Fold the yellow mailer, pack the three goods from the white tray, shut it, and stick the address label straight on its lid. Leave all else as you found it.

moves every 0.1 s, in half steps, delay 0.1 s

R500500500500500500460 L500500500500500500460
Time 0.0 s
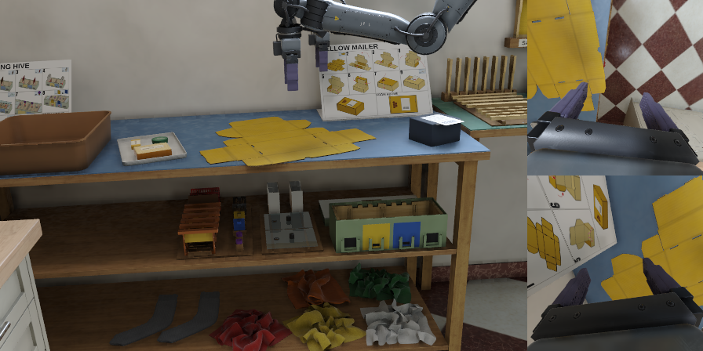C520 R549585755500600500504500400094e608487787 L516575627500600500504500400094e600540601

R506512477500504500460 L513526500500506500460
R516532438500510500460 L534564500500518500460
R523546413500514500500 L551590498500524500500
R523550407500516500460 L551594498500524500500
R520548410500516500460 L550592500500524500460
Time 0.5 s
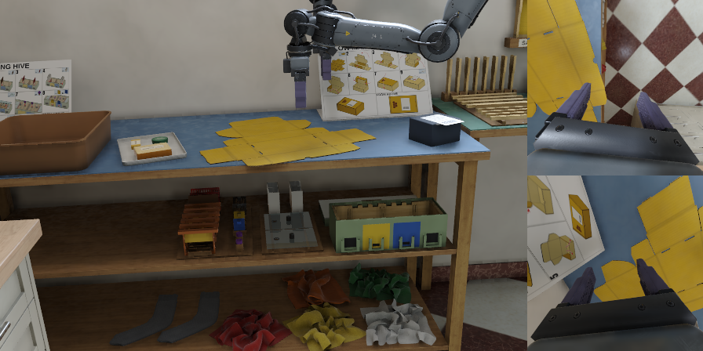C520 R553594738500600500494500400060e602494782 L525592627500600500488500401069e611546599

R520546410500516500460 L550592500500526500471
R523546410500516500460 L551594498500526500500
R523546410500516500467e466542456 L550592500500524500500
R523546410500516500500e466542451 L550590500502524501500
R520546410500514500500 L550592500502524501500
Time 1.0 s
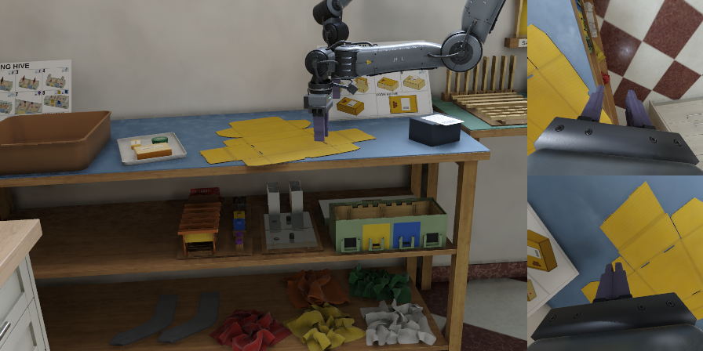C520 R558607713500600500479501402000e593506770 L539618627500600500465500406040e623552595

R523548410500514500500 L537568500500518500500
R523548410499516502500 L516528500
R519546412499516502500
R520546410500516500500
R523546410500516500500e485544425
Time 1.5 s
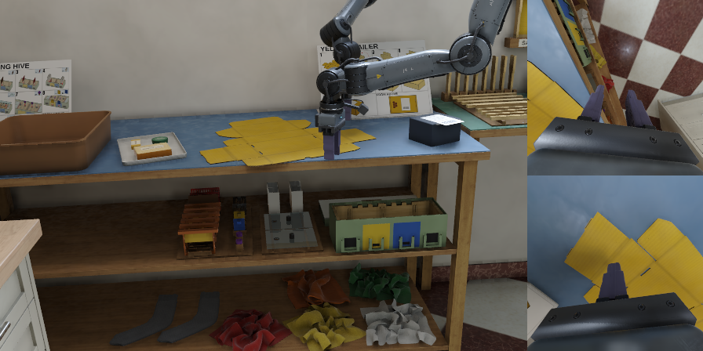C520 R564620687500600500464500407000e587521751 L544627627500600500457500410040e626552594

R522546411500514500500e500550425
R514532436500510500500e514544446
R507514472
hold
hold
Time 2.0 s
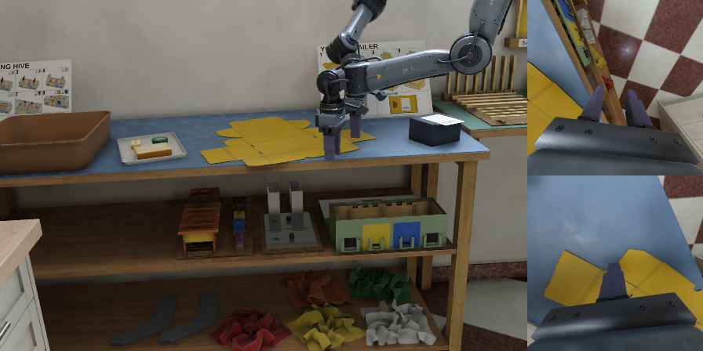C520 R567627674500600501457501410000e588529740 L544627627500600500457500410040e626552594

hold
R501494498 L500494500
R500482500e503482503 L500482500e500482500
R500466500e502464501 L500466500e500464500
R500454500e500456503 L498454499e500456500
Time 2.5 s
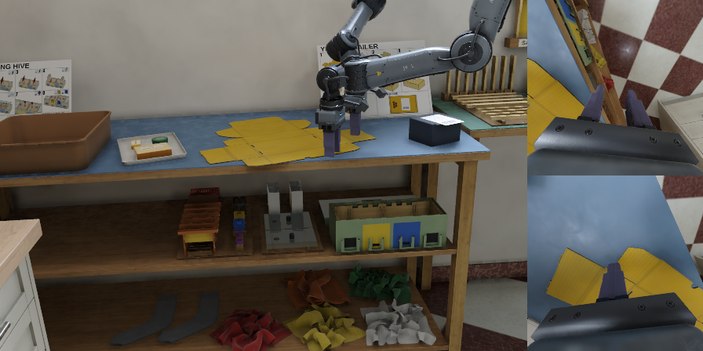C520 R568623674500600500457500410000e588525740 L544623626500600500457500410040e626548594

R500448500e499456504 L500448500e503460500
R500452500e500458503 L500452500e500460500
R500460500e500460500 L500460500e498460499
R500462500e500460500 L500462500e500460500
R500466500e500462500 L500466500e499460502
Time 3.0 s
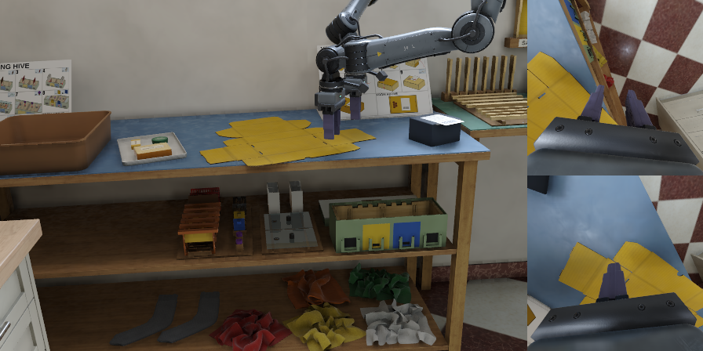C520 R568610674500600500457500410000e588513740 L544610626500600500457500410040e626537594

R500476500e503466497 L500476500e497462500
hold
hold
R500500500
hold
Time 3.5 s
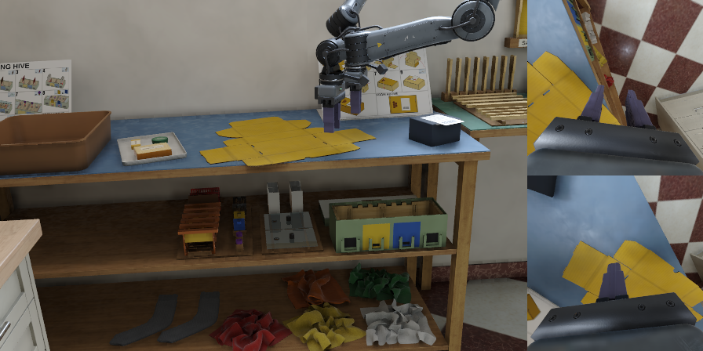C520 R568607674500600500457500410000e588509740 L544607626500600500457500410040e626532594

hold
B501500499
B504502493
B510505482
B517508470
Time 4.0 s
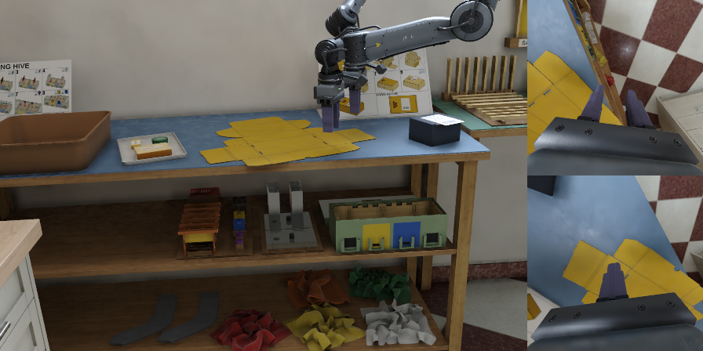C520 R567607675500600500455500411000e588509740 L542607628500600500455500411040e623532593

B524511460
B529513451
B534515442
B538517435
B541518430
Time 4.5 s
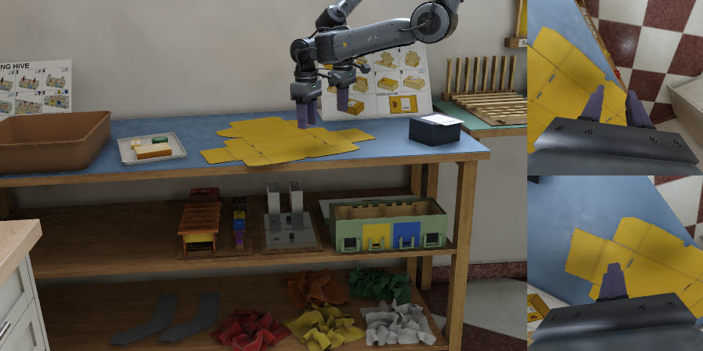C520 R556607685500600500438500422000e591509744 L522607644500600500438500422040e595532593

B543518427
B544519425
B544519424
L500500500 B544518426
B542517429
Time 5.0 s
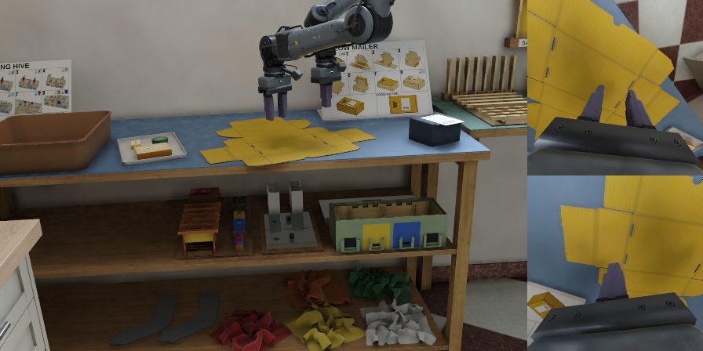C520 R546607702500600500418500443000e596509749 L501607672500600500418500443040e556532603

B539517433
B535516439
B530514447
B525511457
B520509467
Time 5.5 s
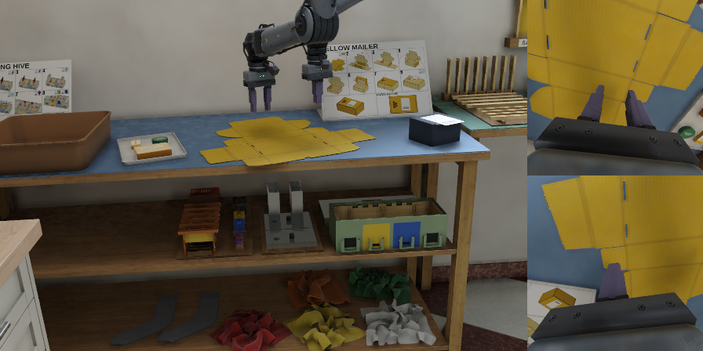C520 R541607717500600500407500462000e601509751 L491607698500600500407500462040e530532618

B513506477
B507503488
hold
hold
hold
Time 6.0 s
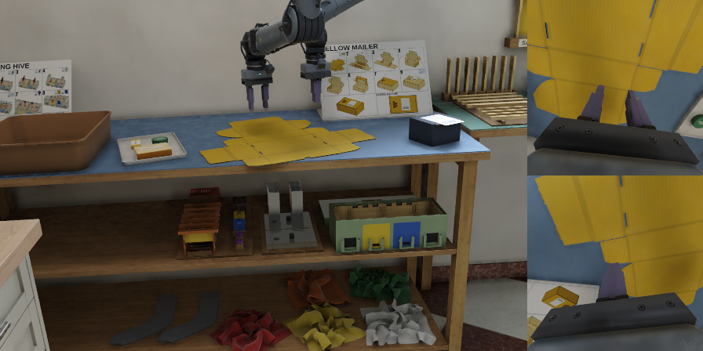C520 R541607720500600500406500467000e602509752 L490607703500600500406500467040e525532622

hold
hold
R498536499e510522479 L500536500
R498574499 L498574499
R504588495 L500586497
R500580500 L499578502
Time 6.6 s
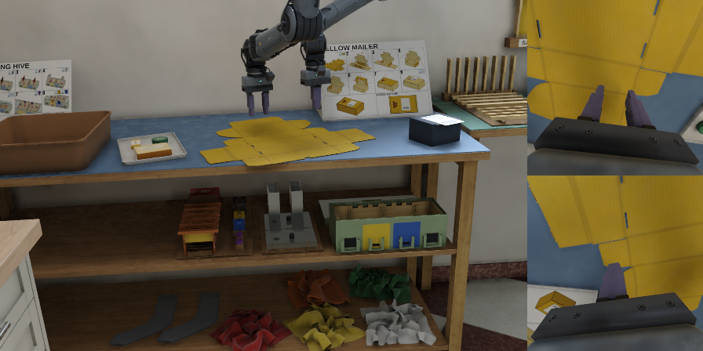C520 R541617720501600500406501467000e601514746 L490618703500600499406500466040e522531626

R500564503 L499564502
R500548500 L500546500
R500532500 L500532500
R500522500 L500522500
R500516500 L500516500
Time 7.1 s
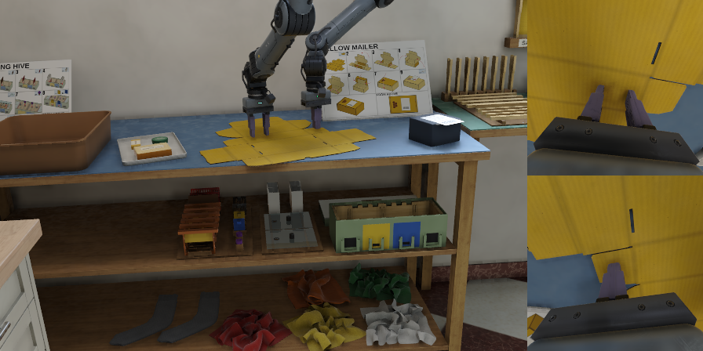C520 R540632720501600500406501467000e598518740 L490632703500600500406500466040e519528633

R501514498 L500512500
R500508500 L500508500
hold
hold
R500512503499498502500 L501512498
R499514510499496502500 L505516497502496501500
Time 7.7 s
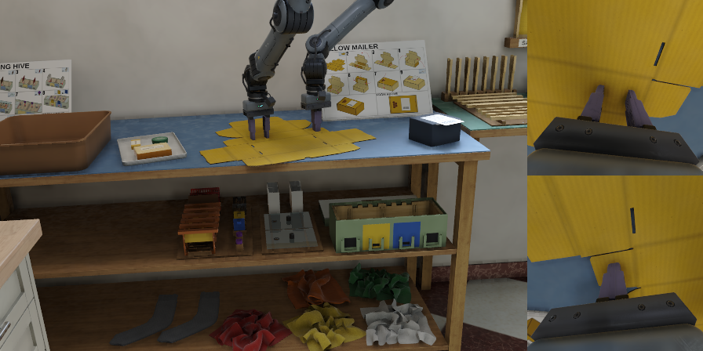C520 R540633720500600500406500466000e598518740 L490633703500600500406500467040e519527634

R498516524500490500500 L515516492502488501500
R498516537502484501500 L523516485500482500500
R497516547503482503500 L528516482498480499500
R501516543503482500500e481490507 L529516480498480499500
R502516541503482500500e481490505 L529516480498482499500
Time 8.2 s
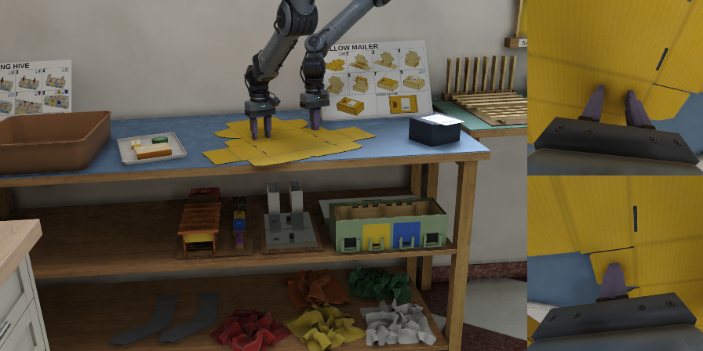C520 R539633725500600499412499453000e596516742 L493633702499600501412500453039e523530631

R503516537503484500500e486492501 L525516479498482499500
R506516531503488500500 L524516481497486497500
R507516526503492500500 L521516481497490497500
R508516522501494498500 L520516483497492497500
R507516519503496497500
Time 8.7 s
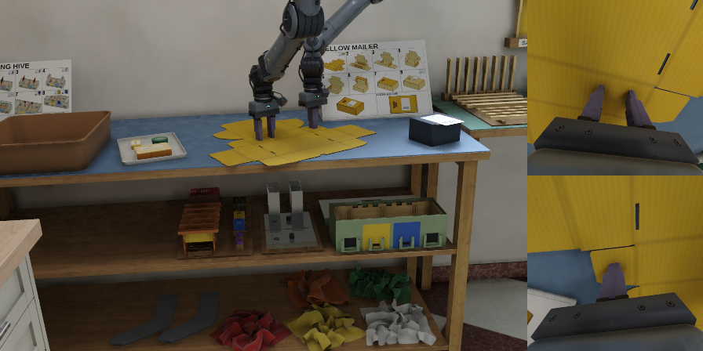C520 R538633729499600498418499443000e594514744 L495633701499600501418500443040e526530629

R509516518504498498500 L514516486498498499500
hold
hold
R504508508 L506516492
R500500503 L501516498
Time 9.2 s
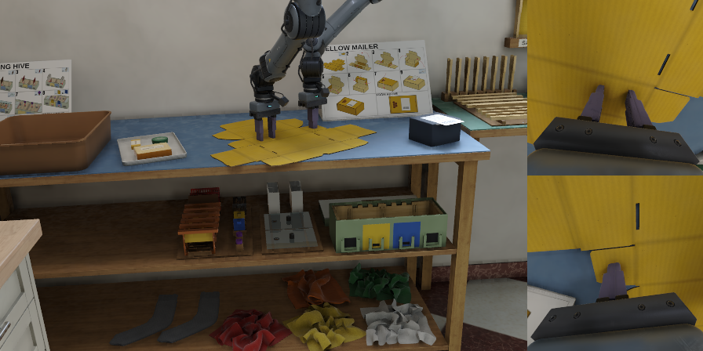C520 R538633729500600499419499442000e594514743 L495633700499600501418500442040e526530629

R499490502 L500516500
R503480503
R524486512500504500500
R545496522500508500500
R555502525500510500500
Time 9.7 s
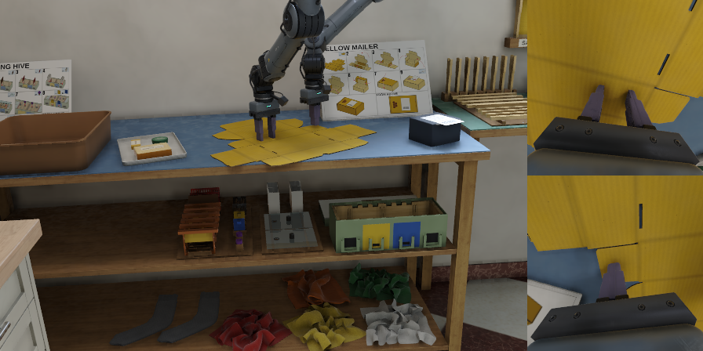C520 R543631732500600500417500444000e599513747 L495633700500600500418500442040e526530630

R549504523500510500500
R527514512e515500507
R503522500e489506491
R488514495e485506487
R493506496e491504492
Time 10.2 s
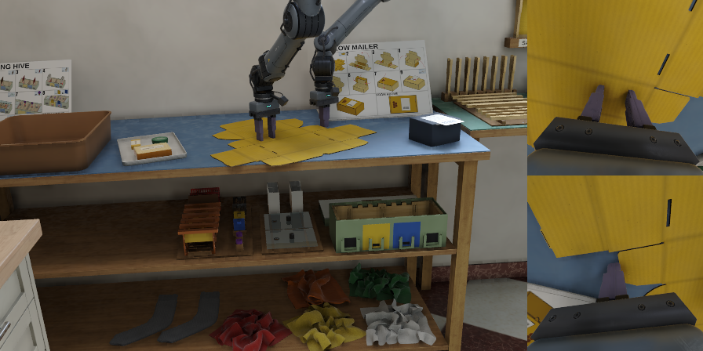C520 R549634734501600500414500448000e603513748 L495633700500600500418500442040e526530630

R490502494e491502495
R488502493
R488496493
R488488493
R486480491
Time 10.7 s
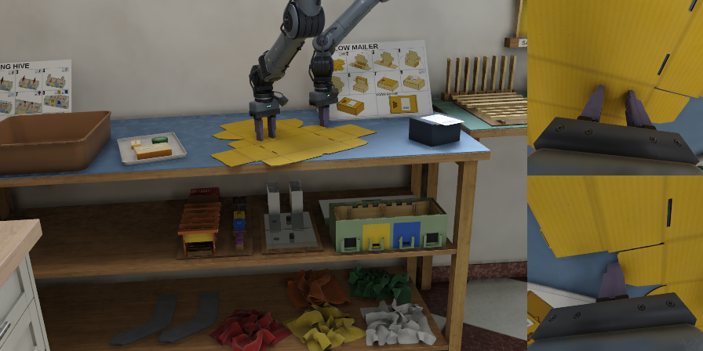C520 R548633734502600501414502448000e602513748 L495633700500600500418500442040e526530630

R484476492
R482474490
R479472488
R477472486
R479476488
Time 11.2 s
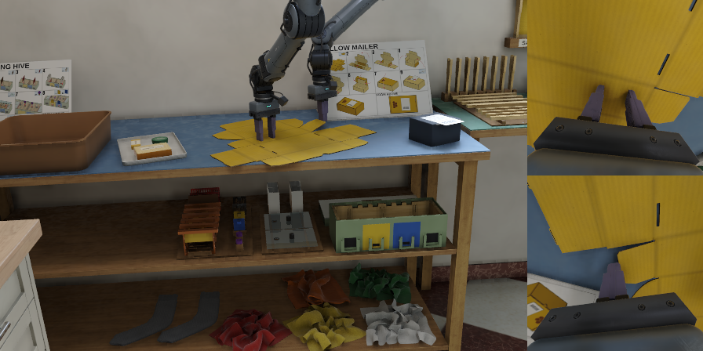C520 R547626733502600501414502448000e603511750 L495633700500600500418500442040e525530630

R500494500
R521514512
R521538512
R505550504
R488532493e477510481
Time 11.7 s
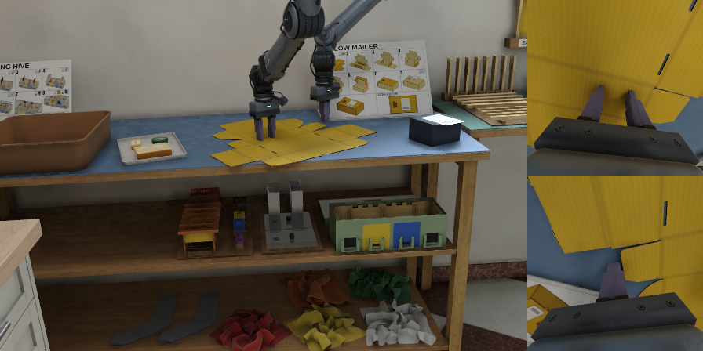C520 R549632734500600500414500448000e604513749 L495633700500600500418500442040e526530630

R485504493e484500494
R482478493e495494506
R481464492e503490513
R476458488e501488514
R473458485e497490510
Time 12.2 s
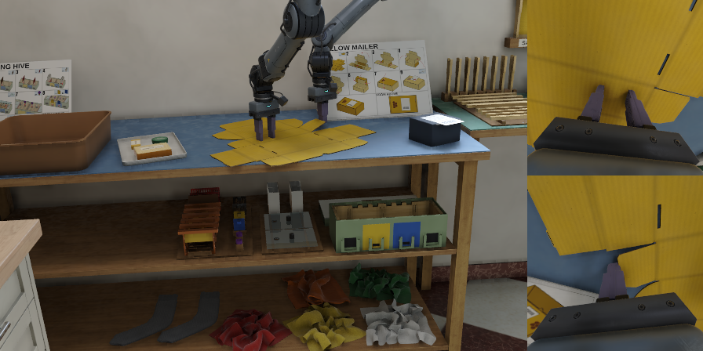C520 R546627732501600500415501448000e603512750 L495633701500600500418500442040e526530630

R466462482e489492504
R460466477e480496496
R451476472e469500487
R449490470e460504479
R453498472e458506475
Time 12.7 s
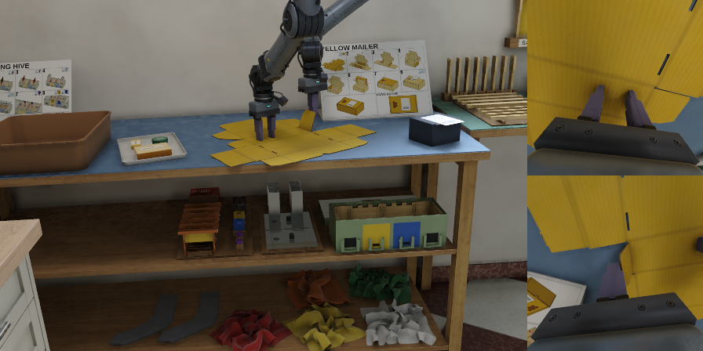C520 R536620726500600500415500448000e596511748 L495633701500600500418500442040e525530630

R457506474e459508471
R460516477e460508467
R464524478e460508464
R471532481
R479538488
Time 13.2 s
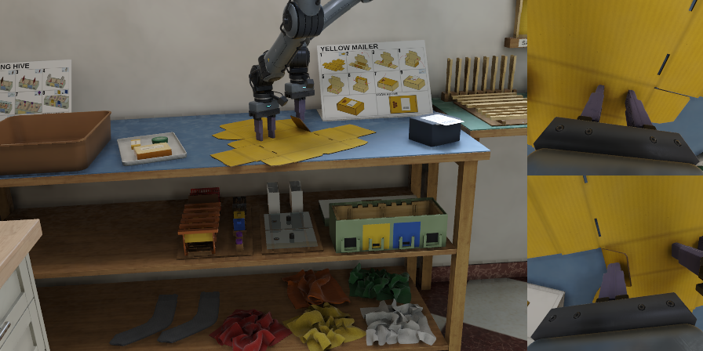C520 R525625719500600500414500448000e584513738 L495633701500600500418500442040e526530630

R488536493
R494530498
R498518499
R502506501
hold
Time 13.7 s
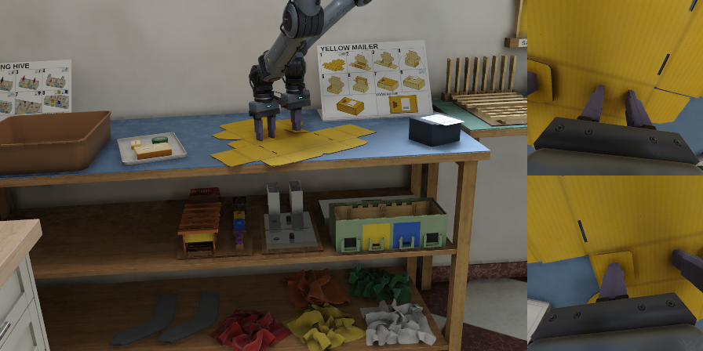C520 R523631718500600500414500448000e580515732 L495633701500600500418500442040e526530630

R502494501
R502458501
R499420502 L498510496500500500460
R489406501e511474546 L483482489
R478418495500500500540e493474528 L462454476500502500500
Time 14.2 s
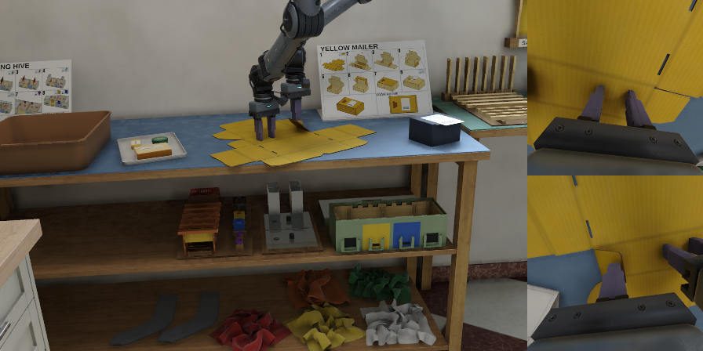C520 R522617718500600500414500448000e584512741 L494632700500600500418500442040e526531628

R480480493 L434460460500504500500
R493546496 L416486451500506500500
R500574497 L407498446500506500500
R500572500 L407502446500506500500
R499558502 L416516454500506500500
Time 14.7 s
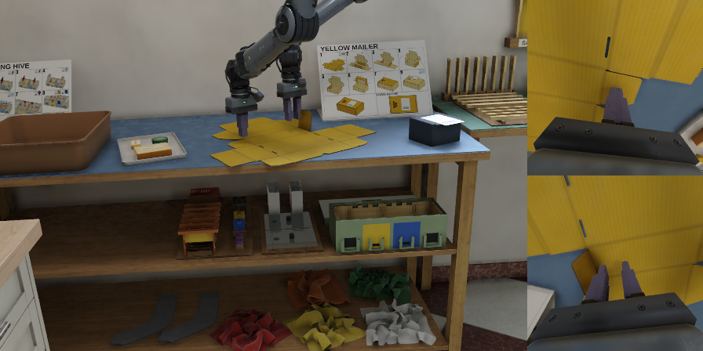C520 R519625718500600500414500448040e579513734 L471626687500600500416500446000e518531621

R500544500 L433530462500504500500
R502530501 L463522479
R502522501
R503518500 L502502501
R501512498
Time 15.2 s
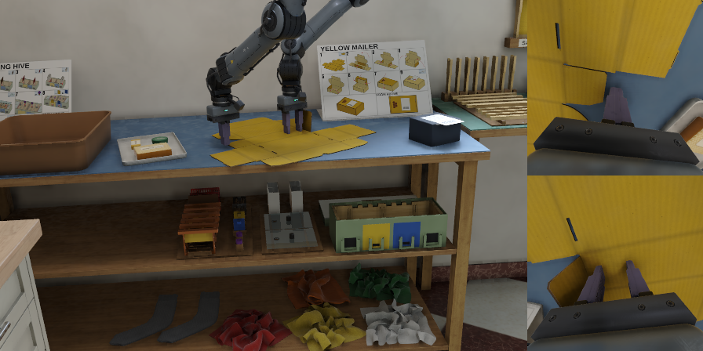C520 R519633718500600500414500448040e576515727 L462631682500600500415500448000e512529622

R500514497
hold
R500516497
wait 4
L498500496
L497500495
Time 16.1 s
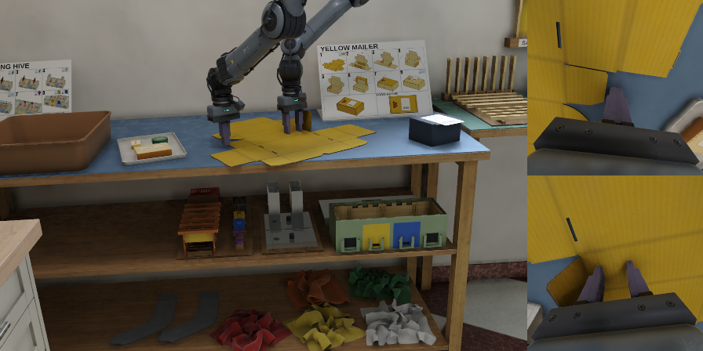C520 R519633718500600500414500448040e576515727 L462631682500600500415500448000e512529622

hold
hold
hold
L501510498
L504522501
L506516502
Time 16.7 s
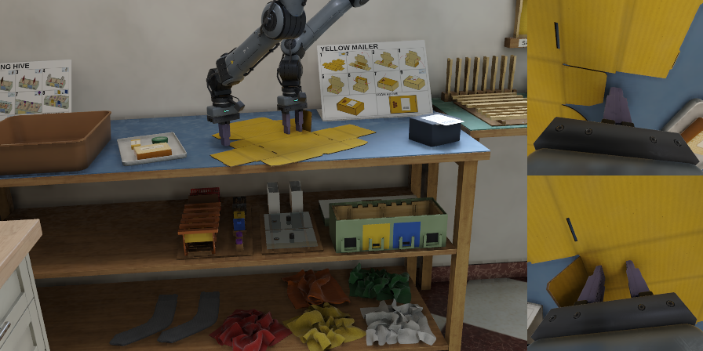C520 R519633718500600500414500448040e576515727 L463633682500600500415500448000e511529624

L507504504
L507502504
L506500502500502500500
L504494501
L501486498500500500500
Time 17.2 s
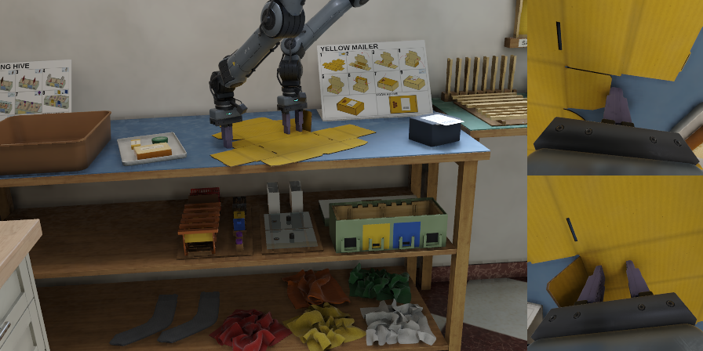C520 R519633718500600500414500448040e576515727 L464634683500600500414500449000e512529624

L503482500
L506478499
L507476501
L509476502
L512476505
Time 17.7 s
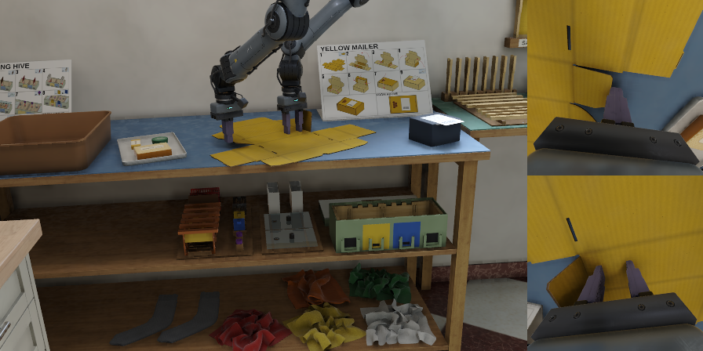C520 R519633718500600500414500448040e576515727 L465628684500600500415500448000e515531620

L510478503
L489496491
L468516479
L473536483
L495548496
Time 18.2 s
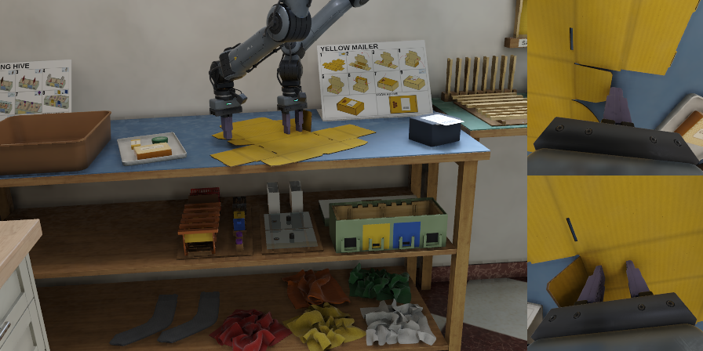C520 R519633718500600500414500448040e576515727 L462627682500600500414500448000e513530621

L512530505
L512502507
L512480505
L510466503
L513462506
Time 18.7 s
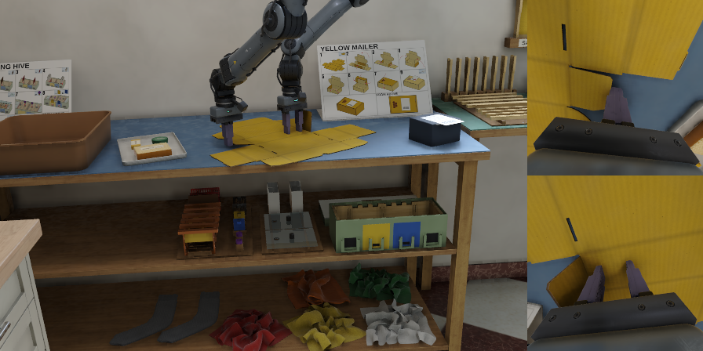C520 R519633718500600500414500448040e576515727 L465630684500600500414500448000e514530621

L518464510
L525464513
L533468520
L540480523
L547490528
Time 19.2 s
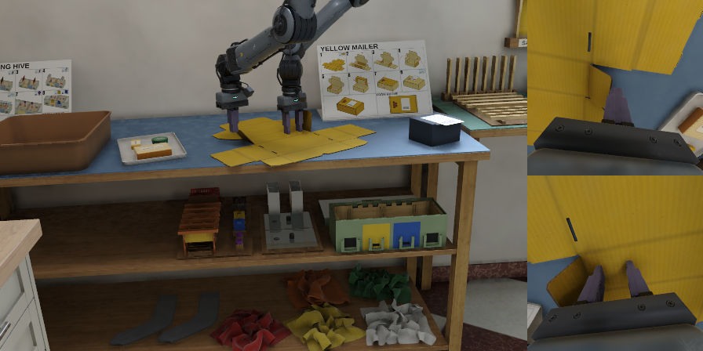C520 R519633718500600500414500448040e576515727 L471620688499600500415500448000e521532618

L548500527
L543508526
L539518522
L535524521
L528532516
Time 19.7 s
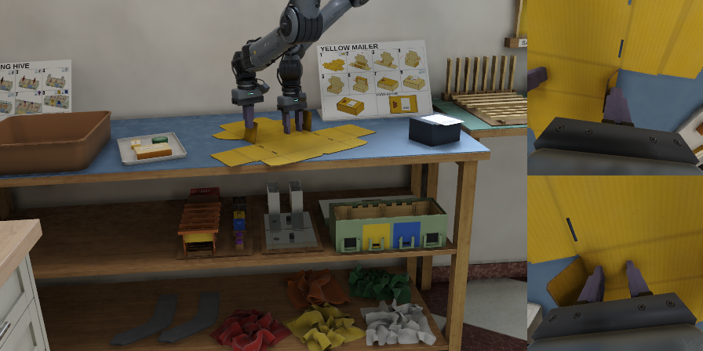C520 R519633718500600500414500448040e576515727 L484622695500600500414500448000e524532622

L522538511
L513538506
L506532502
L501518498
hold
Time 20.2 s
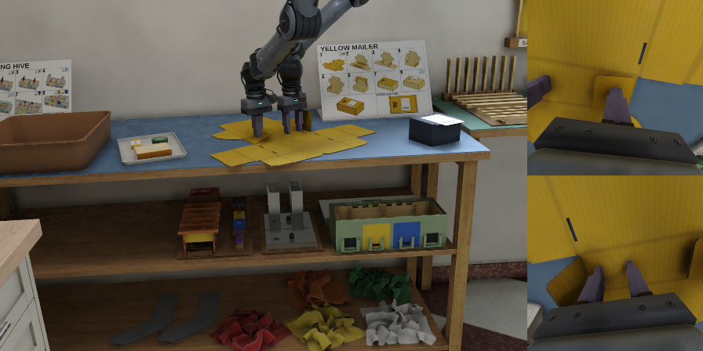C520 R519633718500600500414500448040e576515727 L489631698500600500414500448000e523531627

hold
L497494497500502500500
L497456497500516500500
L500418497500530500500
L508412491500536500500
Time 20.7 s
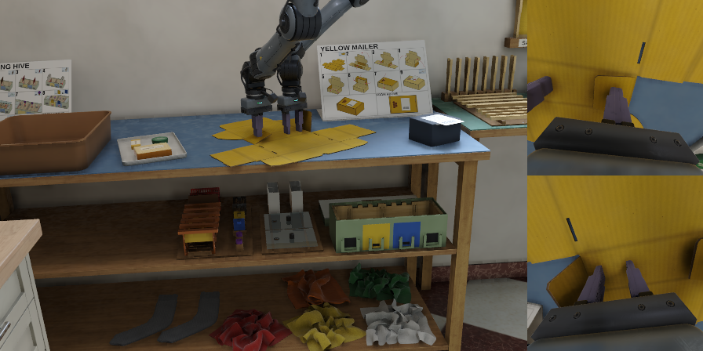C520 R519633718500600500415500448040e576515727 L489624698500600500410500456000e524532621

R500512497 L517428483499538502500
R501494496 L536460470497538500500
R505476491e514494527 L552490460498538499500
R517468483 L564508452501538498500
R527476473 L566514449500536500500
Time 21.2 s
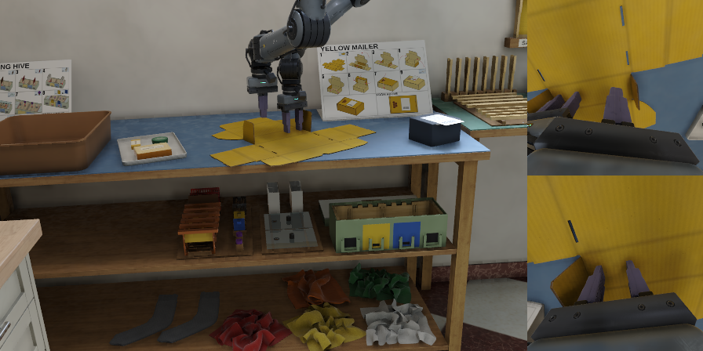C520 R520630716500600500415500448040e579515732 L498612690500600500400500490000e530535607

R531490463 L568516447498536499500
R531500460500500500532 L568518450500536500500
R532504462 L567518451500536500500
R530508465 L566516449498538499500
R521516478 L566516449500536500500
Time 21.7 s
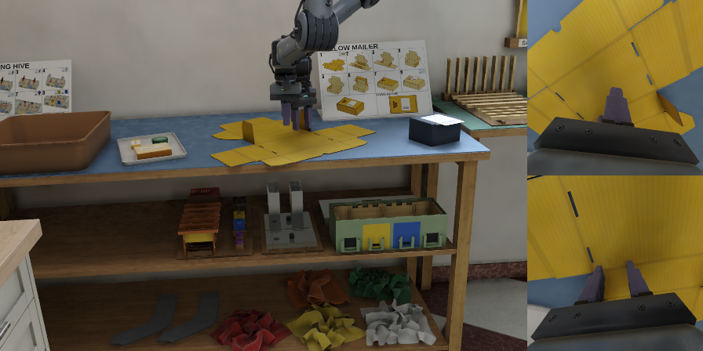C520 R529628706500600500414500448040e587518734 L517616676500600500403500525000e531534590

R508522491e496504492 L566516449500536500500
R501522496e491502489 L566516449501536498500
R498520499e492502488 L565516450501536498500
R502520501 L565516450498536499500
R502518501 L565516450498536499500
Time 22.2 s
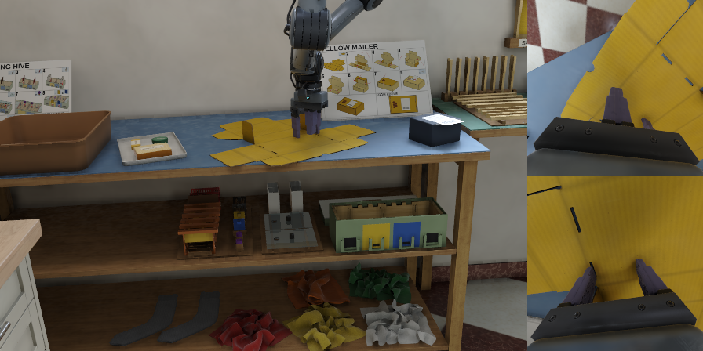C520 R530633704500600500415500448072e586519731 L535621661500600500418500558000e524531578

R502518501 L563518453500536500500
L554524457500536500500
L534534471500536500500
L516542484500532500500
L505530494500520500500
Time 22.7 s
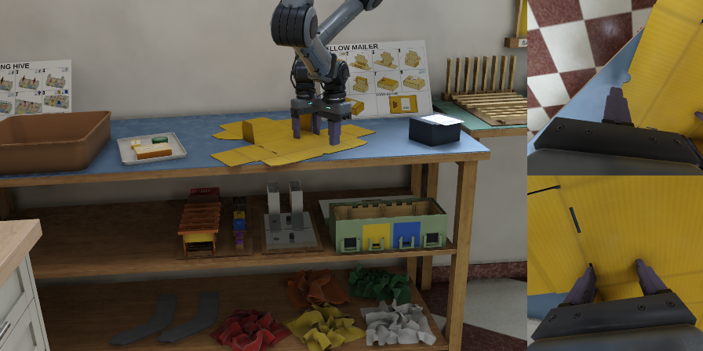C520 R530633704500600500415500448072e586519731 L549628651499600500443500582000e515529580

L503510497
L500502497498502499500
hold
hold
hold
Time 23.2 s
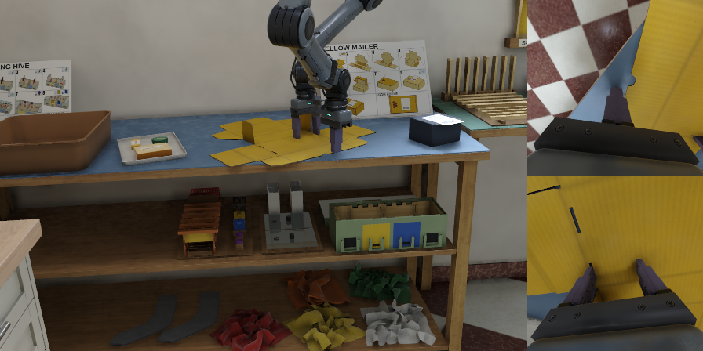C520 R530633704500600500415500448072e586519731 L550631650500600500448500586000e515530581

hold
L500500500
hold
L500498500
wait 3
L499514504
L498524512
